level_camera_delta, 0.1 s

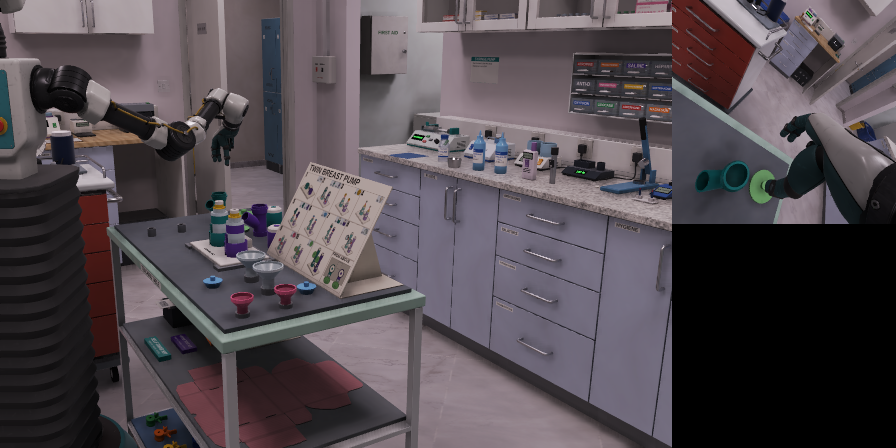R -400 392 2343, -1 100 1, -53 -1 85, 70, tips 15 4 124, 24 89 125, 6 89 125, -10 40 66, -21 39 60. Base. Camera 613, 0 26 97, 100 0 0

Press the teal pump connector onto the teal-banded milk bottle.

R500498496501500500499t500500500i500500500m500500500r500500500l500500500 B499500499
